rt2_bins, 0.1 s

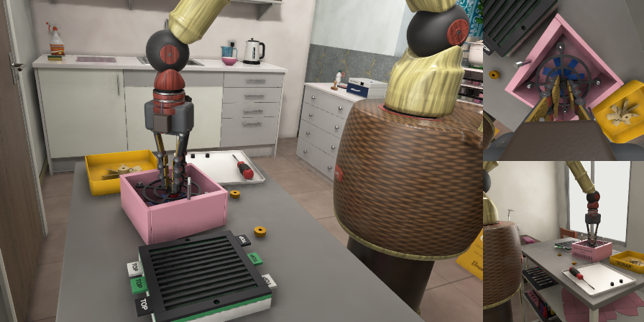R 630 149 94, -2 -2 -100, 97 -23 -1, 17. Camera 510 848 434, -4 -93 -37, -100 2 7

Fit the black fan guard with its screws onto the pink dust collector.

0 128 128 128 128 128 128 203
